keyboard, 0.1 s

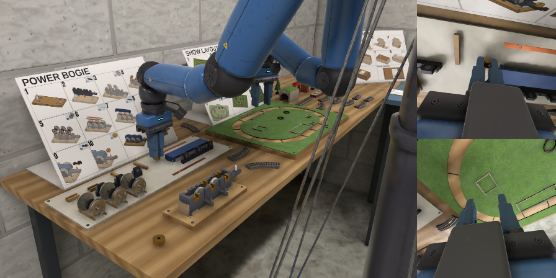R 181 343 1190, 0 100 0, 88 0 48, 40. L -148 425 945, 0 100 0, 64 0 77, 10. Base. Camera 460, 0 37 93, 100 0 0

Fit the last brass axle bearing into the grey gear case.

L> d3 r19 s8 e3 x4
